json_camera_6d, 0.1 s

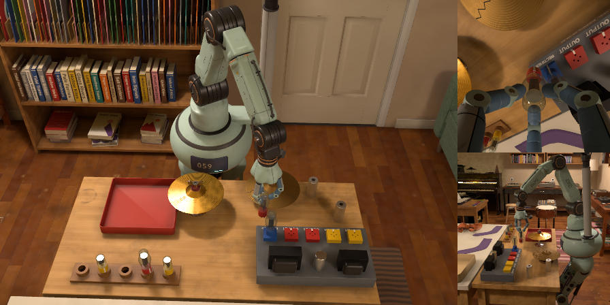R 113 136 1539, -1 74 67, 40 62 -68, 25, tips 0 -20 146, 17 10 146, -18 12 146. Base. Camera 1348, 0 -74 -67
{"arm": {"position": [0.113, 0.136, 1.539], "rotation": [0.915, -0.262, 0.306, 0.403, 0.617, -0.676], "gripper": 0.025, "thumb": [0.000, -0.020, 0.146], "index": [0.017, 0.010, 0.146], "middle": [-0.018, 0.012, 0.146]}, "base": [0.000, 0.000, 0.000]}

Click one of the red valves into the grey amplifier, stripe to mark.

{"arm": {"position": [0.170, 0.137, 1.538], "rotation": [0.763, -0.432, 0.481, 0.646, 0.513, -0.565], "gripper": 0.010, "thumb": [0.000, 0.009, 0.128], "index": [-0.018, -0.011, 0.117], "middle": [0.017, -0.011, 0.117]}, "base": [0.000, 0.000, 0.000]}
